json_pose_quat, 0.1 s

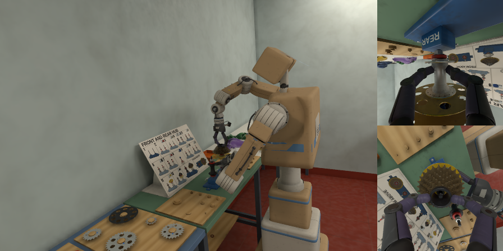R 403 -58 994, 0 0 -100, -86 51 0, 37, tips 0 -26 130, 0 28 130. L 400 -52 887, 69 -59 -42, 66 76 0, 18, tips 0 17 145, 0 -17 146. Base. Camera -199 1174 1426, 54 -81 -20, -84 -53 -11
{"right": {"position": [0.403, -0.058, 0.994], "rotation": [0.002, -0.497, 0.867, 0.000], "gripper": 0.037, "thumb": [0.000, -0.026, 0.130], "index": [0.000, 0.028, 0.130]}, "left": {"position": [0.400, -0.052, 0.887], "rotation": [0.506, 0.295, 0.789, -0.187], "gripper": 0.018, "thumb": [0.000, 0.017, 0.145], "index": [0.000, -0.017, 0.146]}, "base": [0.000, 0.000, 0.000]}

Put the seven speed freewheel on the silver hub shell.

{"right": {"position": [0.404, -0.058, 0.991], "gripper": 0.022, "thumb": [0.000, -0.013, 0.123], "index": [0.000, 0.005, 0.119]}, "left": {"rotation": [0.506, 0.296, 0.789, -0.186], "gripper": 0.003, "thumb": [0.000, -0.012, 0.129], "index": [0.000, 0.026, 0.118]}}
